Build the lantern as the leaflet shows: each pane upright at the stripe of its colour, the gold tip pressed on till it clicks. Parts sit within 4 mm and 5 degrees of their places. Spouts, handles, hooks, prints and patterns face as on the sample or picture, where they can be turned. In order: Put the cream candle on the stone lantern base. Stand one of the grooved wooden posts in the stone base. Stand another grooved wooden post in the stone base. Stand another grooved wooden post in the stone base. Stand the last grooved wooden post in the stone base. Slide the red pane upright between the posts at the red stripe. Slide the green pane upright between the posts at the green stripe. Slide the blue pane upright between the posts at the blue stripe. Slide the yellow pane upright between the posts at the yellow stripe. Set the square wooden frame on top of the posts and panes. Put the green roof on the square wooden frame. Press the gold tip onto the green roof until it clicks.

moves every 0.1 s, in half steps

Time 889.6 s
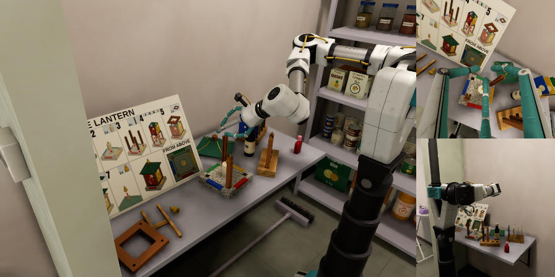C531 R520631498445565552575510566032t500477699i519511699m481511699e599565541

R555502535471534489500
R555504535471534489500
R555504535471534489500e540492543
R556504537471534491500e544480542
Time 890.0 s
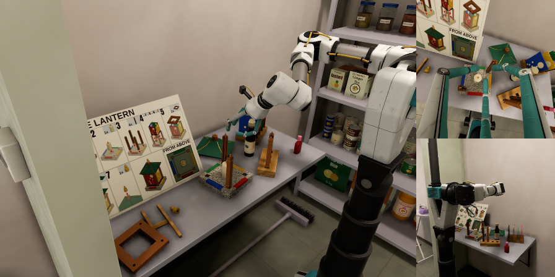C531 R531633505460577549587515547034t500477699i520512700m480511699e605564547

R554502537471532491500e548478542
R553504535471532491500
R556506537471532489500
R554504537471534491500
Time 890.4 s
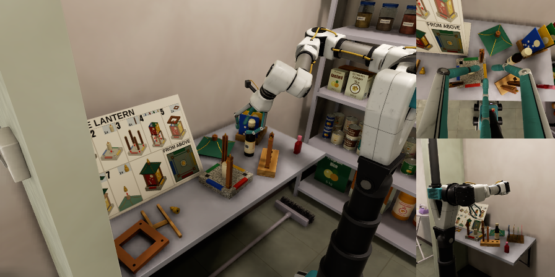C531 R541635511473587541595517527034t500477699i520512700m480511699e614562555

R554506537471534491500
R556506537471534491500
R556506539471532489500
R556504539471532489500
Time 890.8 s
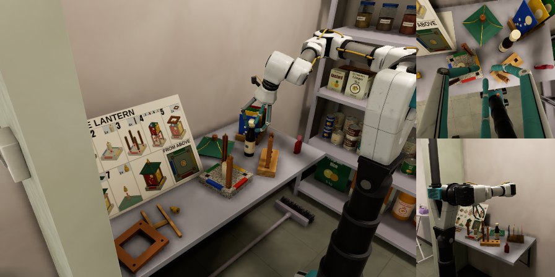C531 R551636517485595529599514504034t500477699i520512700m480511699e625565563

R556506539471532491500
R556506539471534491500
R558508539471534491500
R560512543471532491500
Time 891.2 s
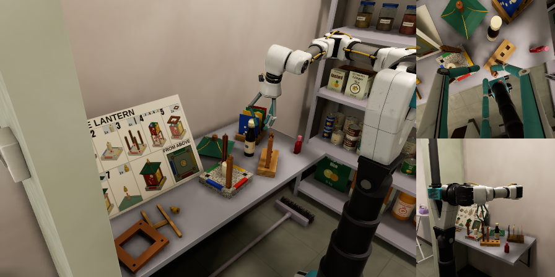C531 R562638524495599513598508482034t500477699i520512700m480511699e639568569

R562518543473530490500
R558526537479520494500
R547532528489512495500
R528536516
